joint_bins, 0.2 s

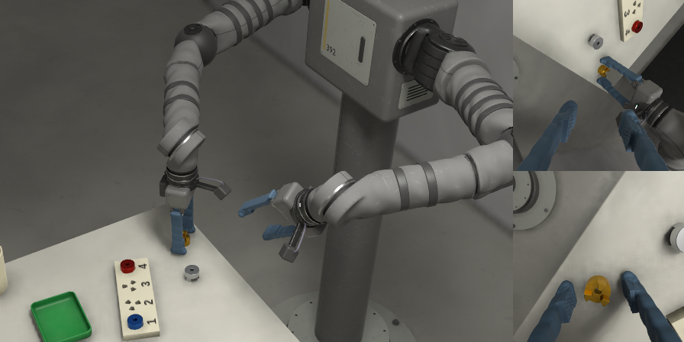R joints 80 -5 -90 55 -130 102 -107, 588 92 867, 0 0 -100, 71 71 0, 56. L joints 105 71 -111 95 -59 71 -158, 532 295 1038, 13 -74 -66, 50 -53 69, 52. Camera 1246 1296 2084, -46 -65 -60, -83 55 4

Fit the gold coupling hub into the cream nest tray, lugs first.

128 128 128 128 128 128 128 34 128 128 128 128 128 128 128 107
